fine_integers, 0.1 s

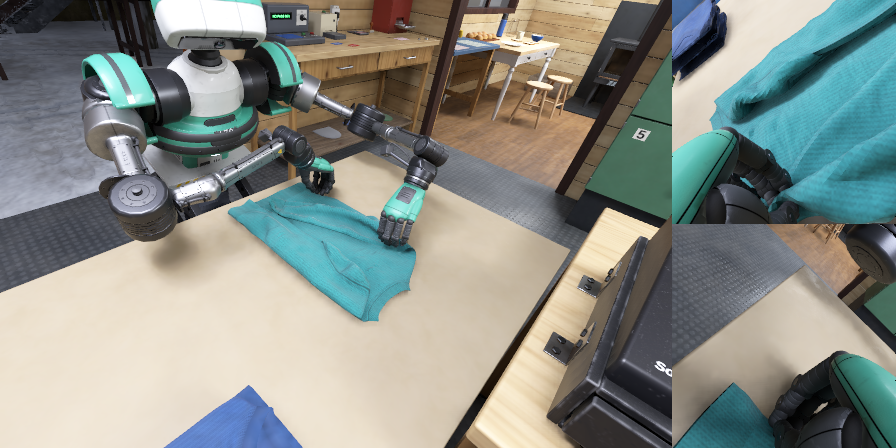R 334 149 814, 0 5 -100, -13 99 5, 0, tips 15 50 118, 21 57 124, 4 55 123, -13 56 122, -28 58 110. L 604 152 817, 1 0 -100, -15 99 -1, 0, tips 17 -45 120, 20 -59 125, 4 -58 124, -12 -58 122, -28 -60 109. Base. Camera 924 -430 1331, -51 61 -61, 71 69 9
33360,14946,81431,-2109,31311,744,0,1539,4998,11837,2077,5660,12409,434,5466,12274,-1253,5627,12194,-2793,5792,10956,60391,15191,81670,-2415,31267,-75,0,1671,-4506,11980,2032,-5949,12453,384,-5799,12352,-1247,-5805,12208,-2762,-5987,10925,0,0,0

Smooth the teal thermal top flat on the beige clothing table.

33440,14871,81388,-2106,31315,739,0,1500,4040,12328,2119,5727,12479,433,5682,12489,-1252,5633,12189,-2783,5756,10955,60453,15014,81502,-2409,31280,-47,0,1872,-6603,10868,1999,-4097,11750,488,-5185,12076,-1247,-5582,12158,-2766,-5765,10926,4,-3,0
